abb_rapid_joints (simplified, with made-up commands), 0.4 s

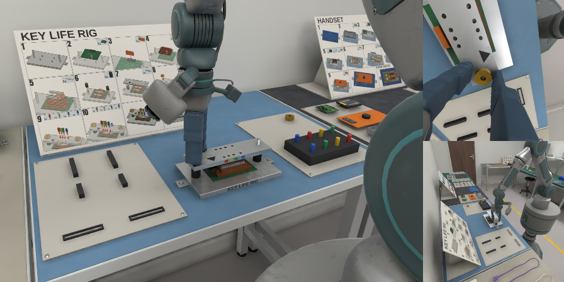R joints -18 33 116 5 35 -61, 472 157 65, -8 2 -100, -96 25 8, 36. Torso joints 172. Base. Camera -105 198 396, 88 -11 -45, -12 -99 2
MoveAbsJ [-18.2,33.0,115.6,4.7,35.1,-61.1], v10, fine, tool0;
g_MoveTo 36.2;
Set_torso [172.3];
Set_base [0.0,0.0,0.0];

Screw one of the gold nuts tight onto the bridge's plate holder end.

MoveAbsJ [-18.6,33.2,115.4,-3.1,36.0,-107.1], v80, fine, tool0;
Set_base [0.0,-0.1,0.0];
